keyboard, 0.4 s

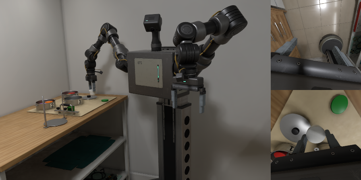R -370 420 2077, 0 100 0, 56 0 -83, 56. L 191 285 975, 0 100 0, -73 0 69, 110. Base. Camera 1368, -1 21 98, 100 4 0

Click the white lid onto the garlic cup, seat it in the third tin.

R> a68 r15 s61 q10 x12
